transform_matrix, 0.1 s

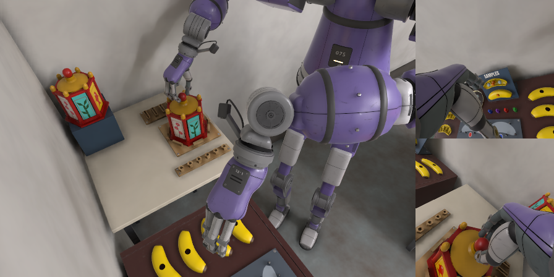R 260 -416 985, 0 0 -100, 96 -28 0, 26, tips 15 26 125, 24 66 126, 6 68 125, -10 40 66. L 605 -7 1116, 0 0 -100, -100 0 0, 96, tips 15 12 123, 21 -106 124, 4 -106 125, -13 -107 122. Base. Camera 812 148 1632, -50 -43 -75, -58 81 -8
right matrix: 0.276 0.961 -0.004 0.260 0.961 -0.276 0.001 -0.416 0.000 -0.004 -1.000 0.985; gripper: 0.026; thumb: 0.015 0.026 0.125; index: 0.024 0.066 0.126; middle: 0.006 0.068 0.125; ring: -0.010 0.040 0.066
left matrix: 0.002 -1.000 0.004 0.605 -1.000 -0.002 -0.002 -0.007 0.002 -0.004 -1.000 1.116; gripper: 0.096; thumb: 0.015 0.012 0.123; index: 0.021 -0.106 0.124; middle: 0.004 -0.106 0.125; ring: -0.013 -0.107 0.122
base: 0.000 0.000 0.000

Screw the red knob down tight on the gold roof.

right matrix: 0.278 0.961 -0.006 0.260 0.961 -0.278 0.002 -0.417 0.000 -0.006 -1.000 0.984; gripper: 0.021; thumb: 0.015 0.028 0.125; index: 0.024 0.065 0.126; middle: 0.006 0.066 0.125
left matrix: 0.002 -1.000 0.003 0.605 -1.000 -0.002 -0.002 -0.007 0.002 -0.003 -1.000 1.115
